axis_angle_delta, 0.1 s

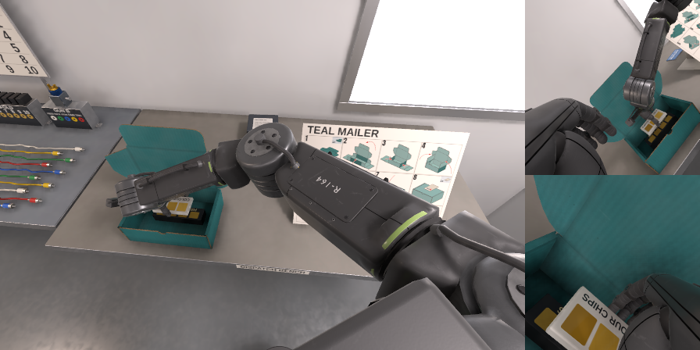R 583 44 87, 2 -1 -100, 87 -50 2, 50, tips 13 8 104, 17 71 105, 3 71 105, -11 72 102, -23 67 92. L 371 295 343, 18 -19 -97, -69 68 -26, 62, tips 13 -2 105, 18 -76 105, 3 -77 105, -11 -77 102, -23 -78 91. Base. Camera 125 -28 658, 60 -27 -75, -41 -91 0

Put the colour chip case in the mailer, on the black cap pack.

right position: 0.1 -0.2 -2.8; rotation: 0.25 -0.94 0.25 0.4; gripper: 3.5; thumb: 0.1 2.1 -0.3; index: 0.0 -1.2 -0.1; middle: 0.0 -0.5 -0.1; ring: 0.0 -0.2 0.0; little: 0.0 0.0 0.0
left position: 0.0 -0.1 0.0; rotation: 0.79 -0.50 -0.36 0.1; gripper: 6.2; thumb: 0.0 0.0 0.0; index: 0.0 0.0 0.0; middle: 0.0 0.0 0.0; ring: 0.0 0.0 0.0; little: 0.0 0.0 0.0
base: 0.0 0.0 0.0
